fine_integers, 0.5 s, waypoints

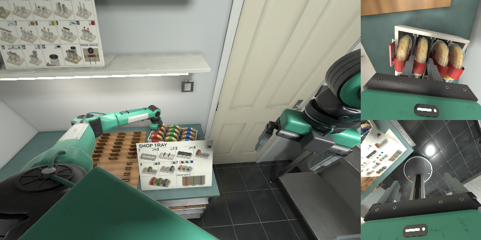R 403 -131 524, 0 0 -100, 0 -100 0, 110. L 621 474 85, 0 0 -100, 97 26 0, 32. Base. Head 26 43. Camera 131 38 809, 65 32 -68, 44 -90 0
40309,-13060,52446,31409,-12,-31,11000,62050,47413,8548,-19138,-24911,26,3219,0,0,0,4551,7497

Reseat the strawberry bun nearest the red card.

40327,-13062,52439,31408,-11,-30,11000,62014,47424,11195,-19139,-24913,21,3219,-11,12,3,4535,7492
